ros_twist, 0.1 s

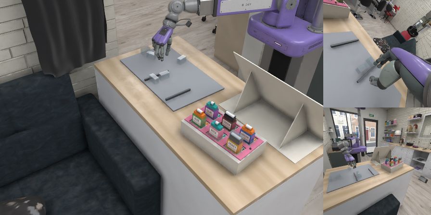R 636 -165 997, 1 1 -100, 95 32 1, 36, tips 15 22 122, 24 73 123, 7 72 123, -9 31 78, -18 32 70. Base. Camera 1454 959 1869, -44 -61 -65, -82 58 1

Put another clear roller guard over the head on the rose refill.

twist: {linear: {x: -0.044, y: -0.225, z: -0.032}, angular: {x: 0.01, y: 0.01, z: 0.07}}
gripper: {position: 0.035}
thumb: {thumb_x: 0.000, thumb_y: 0.000, thumb_z: 0.000}
index: {index_x: 0.000, index_y: 0.000, index_z: 0.000}
middle: {middle_x: 0.000, middle_y: 0.000, middle_z: 0.000}
ring: {ring_x: 0.000, ring_y: 0.000, ring_z: 0.000}
little: {little_x: 0.000, little_y: 0.000, little_z: 0.000}
cmd_vel: {linear: {x: 0.000, y: 0.000}, angular: {z: 0.00}}
